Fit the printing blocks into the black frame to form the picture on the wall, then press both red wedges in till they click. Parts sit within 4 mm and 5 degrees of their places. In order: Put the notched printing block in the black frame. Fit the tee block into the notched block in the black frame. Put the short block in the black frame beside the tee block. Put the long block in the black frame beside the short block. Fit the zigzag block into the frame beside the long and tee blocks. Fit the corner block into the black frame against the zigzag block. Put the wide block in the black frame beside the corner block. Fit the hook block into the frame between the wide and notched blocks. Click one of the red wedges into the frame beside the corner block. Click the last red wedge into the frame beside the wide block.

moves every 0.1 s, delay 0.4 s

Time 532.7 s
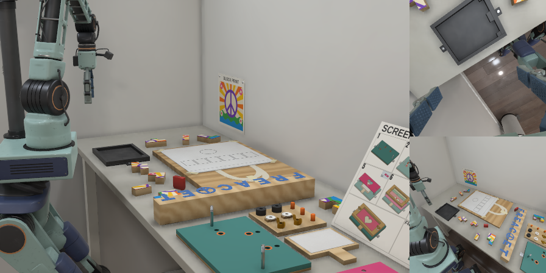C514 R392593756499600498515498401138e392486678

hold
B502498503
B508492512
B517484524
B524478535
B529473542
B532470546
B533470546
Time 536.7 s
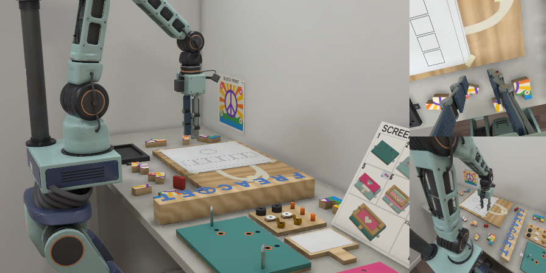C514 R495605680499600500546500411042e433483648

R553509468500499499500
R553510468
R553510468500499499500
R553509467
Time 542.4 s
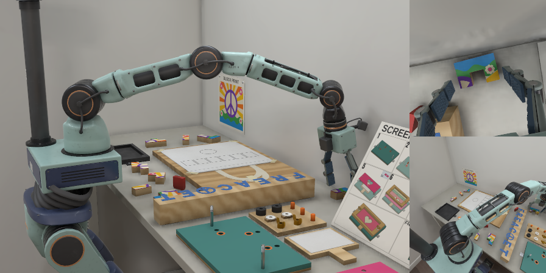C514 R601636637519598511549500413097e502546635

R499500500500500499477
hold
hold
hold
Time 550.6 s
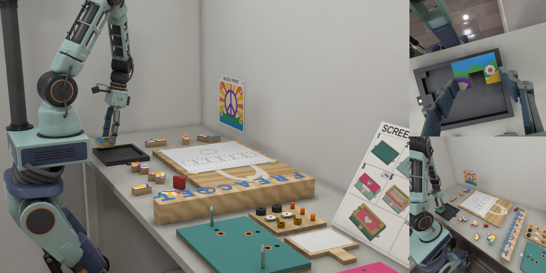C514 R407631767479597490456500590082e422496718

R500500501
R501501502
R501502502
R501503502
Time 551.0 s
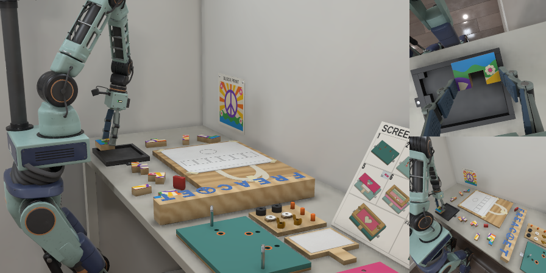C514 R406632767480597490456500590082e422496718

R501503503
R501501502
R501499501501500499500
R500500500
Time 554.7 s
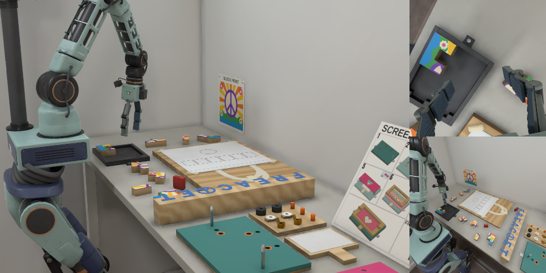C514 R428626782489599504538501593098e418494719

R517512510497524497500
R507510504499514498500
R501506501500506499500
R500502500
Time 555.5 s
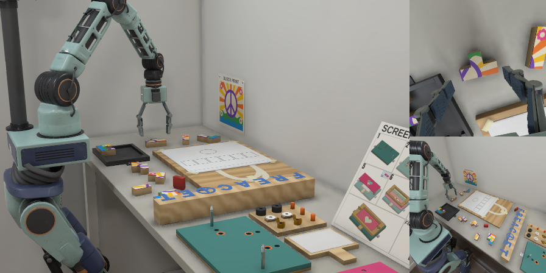C514 R447631795500600500595500532098e418504735

R502515503
R501515501
R500512500
R500508500
R500504500
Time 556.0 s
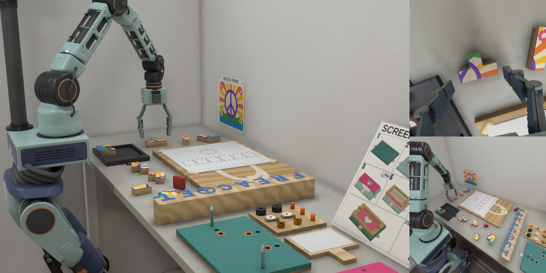C514 R448634795500600500595500532097e419505737

hold
hold
R500500500500501500477
hold
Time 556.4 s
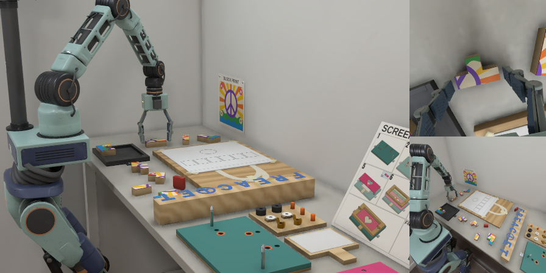C514 R448639796500600500595500532098e421508739

R500500500500500500500
hold
hold
hold
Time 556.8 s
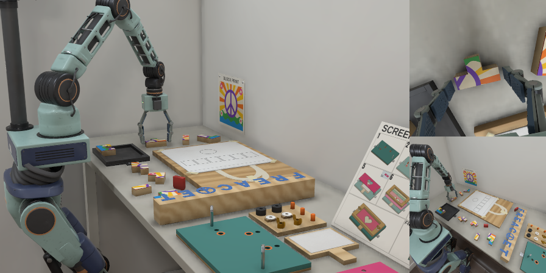C514 R448640796500600500595500532094e421508739

hold
R500500500500500500490
hold
hold
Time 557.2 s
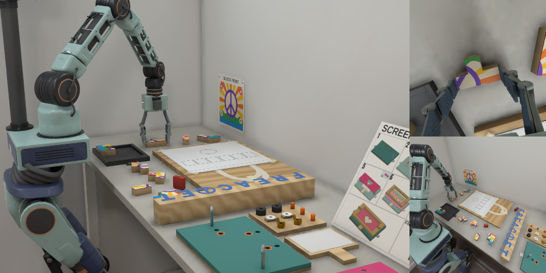C514 R448639796500600500595500532082e421508739

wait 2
R500492500
R499483499500498500500
R491474495500489500500
R483472488500478500500
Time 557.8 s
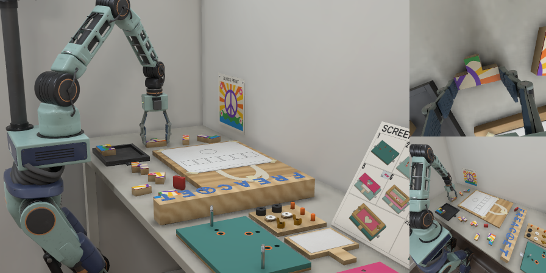C514 R448639796500600500595500532082e421508739

R474479482500466500500
R467489478499456500500e488481479
R464497476499451500500e489484481
R463499476499451501500e491487481
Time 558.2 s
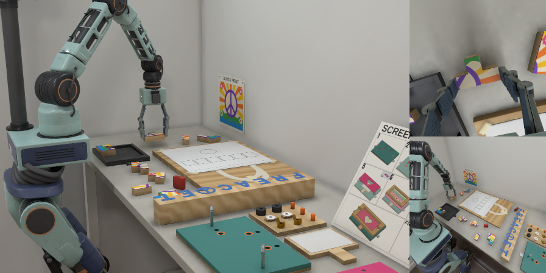C514 R444630793500600500588499547082e418502733

R464500476500452501500
R465501476500452501500
R468503478500456501500
R472505481499461501500
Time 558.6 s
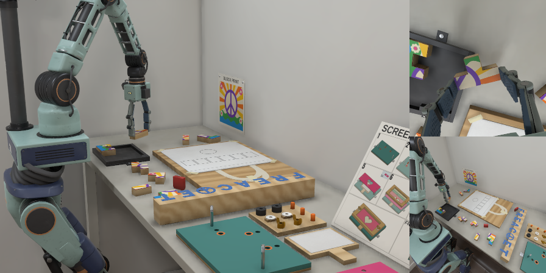C514 R429627783501600500536500593082e413494724

R481508488499473500500
R491509494500485500500
R497506498500494501500
hold
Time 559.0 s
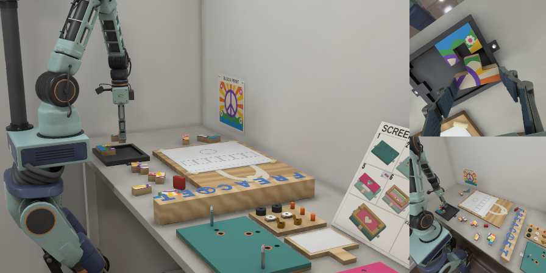C514 R417628774501600501476499597082e410491718

hold
hold
R501500501
R501501501500501499500
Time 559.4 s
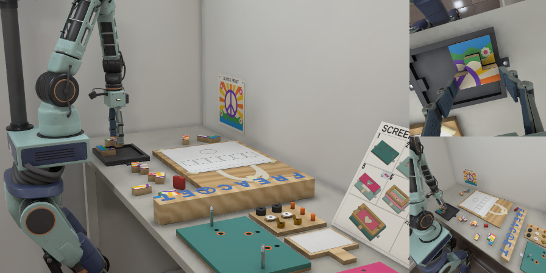C514 R413631771500600500456500590082e411491718

R501503501
R500504500
R500505500
R500505499
R500504498
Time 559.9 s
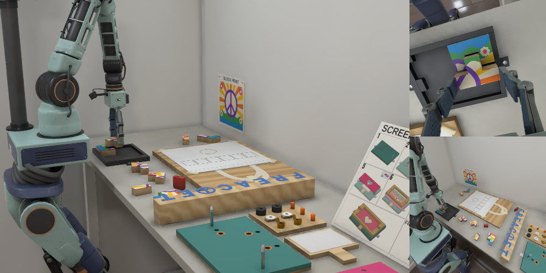C514 R413631771501600500457500590082e411491718

R499504498
R499505499
R500505500
R500505501
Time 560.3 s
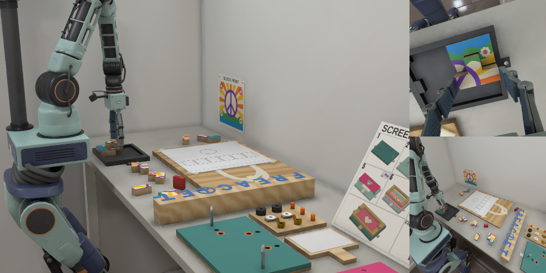C514 R413634771501600500457500590082e412492720

R499505501
R498505501
R499505500
R500504500
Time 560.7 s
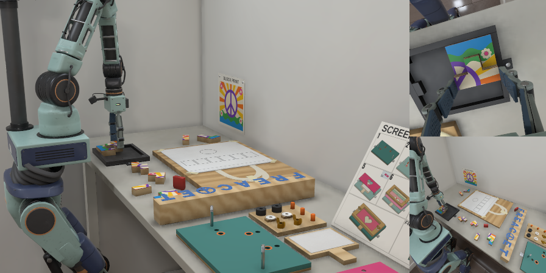C514 R413636771501600500457500590082e412493722

hold
hold
hold
hold
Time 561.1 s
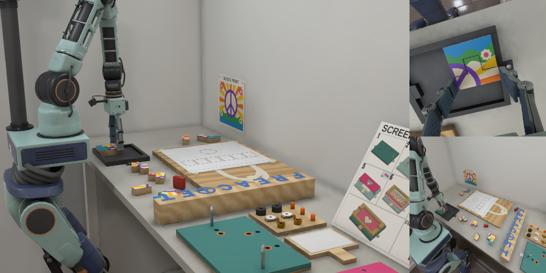C514 R413638771501600500457500590082e413494724

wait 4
R500500500500500500510
R500500500500500500508
hold
hold
R500496500
R500489500
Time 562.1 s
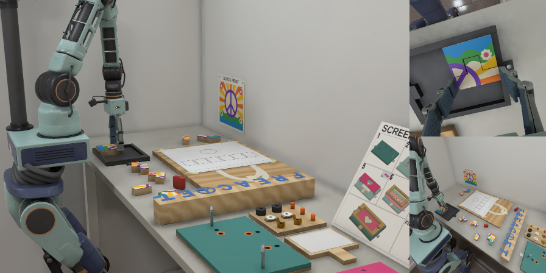C514 R413638771501600500457500590087e413494724

R502481495500505500479
R505474485500514500500
R508476474500526500500
R511485463500538500500
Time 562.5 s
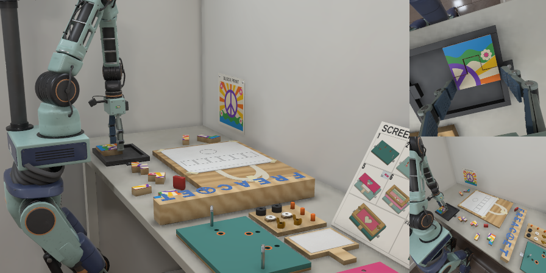C514 R413638771501600500457500590090e413494723

R518493459500545501500
R527497462500547501500
R533500467499547500500
R536501470499547500500
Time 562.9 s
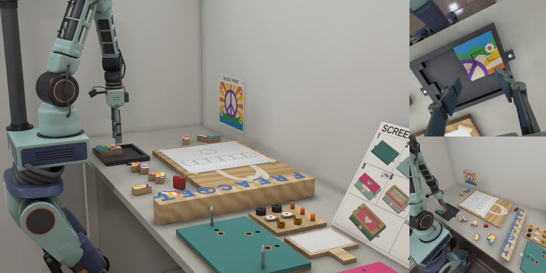C514 R415627763501600501485500599069e404486709

R536500468499547500500
R535500466499547500500
R532500463499547499500
R529500461499546499500
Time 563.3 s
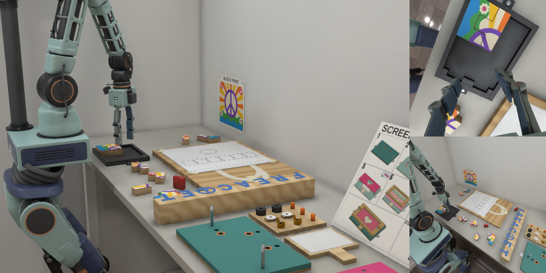C514 R428626747500600501555499584069e402484702

R526499459499547499500
R524500457499548500500
R520500456499546500500
R517500455499547499500
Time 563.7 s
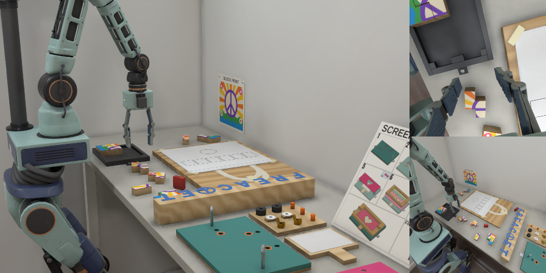C514 R443626732500600500596500527069e404484699

R513500454499547499500
R510500452499547500500
R507500452499547500500
R504500451499547500500
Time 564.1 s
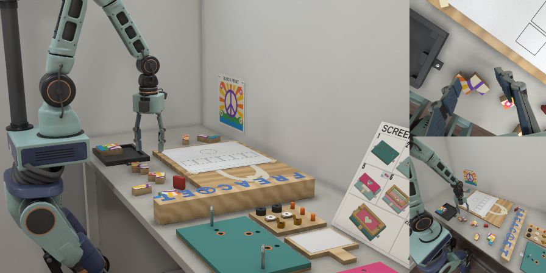C514 R453626713499600500590501456069e406484695

R500500452499546500500
R497500453498546500500
R493500453498547500500
R489501452499548500500
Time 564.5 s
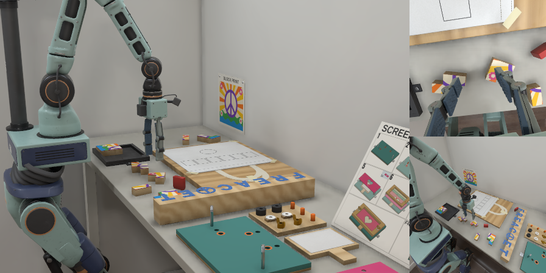C514 R458626691500600501537501407069e407484691

R487503456499544500500
R487506463499539500500
R489509473499531500500
R494510485499521500500
